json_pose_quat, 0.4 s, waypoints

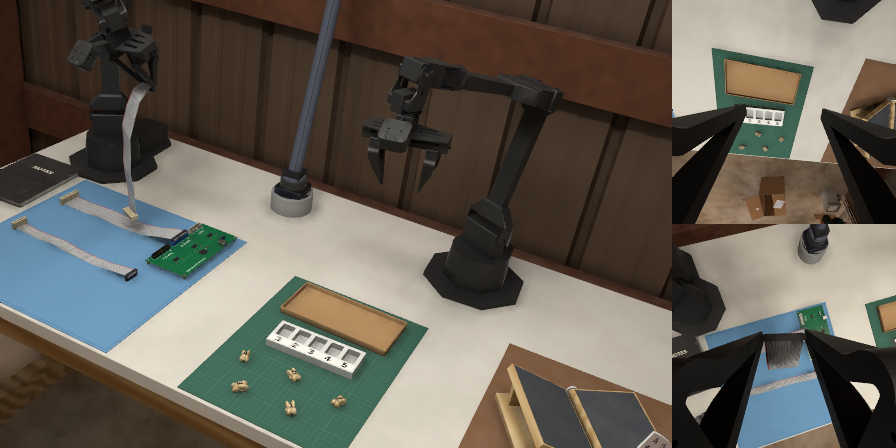R 265 -227 1141, -38 20 -90, 29 95 9, 37. L 301 331 1101, 2 4 -100, -4 100 4, 66. Camera 1460 620 1692, -82 -28 -50, -39 92 12
{"right": {"position": [0.265, -0.227, 1.141], "rotation": [0.207, -0.135, -0.966, -0.074], "gripper": 0.037}, "left": {"position": [0.301, 0.331, 1.101], "rotation": [0.010, -0.022, 1.000, 0.020], "gripper": 0.066}}

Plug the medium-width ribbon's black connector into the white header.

{"right": {"position": [0.266, -0.227, 1.141], "rotation": [0.205, -0.134, -0.967, -0.074], "gripper": 0.032}, "left": {"rotation": [0.015, -0.024, 0.999, 0.017]}}
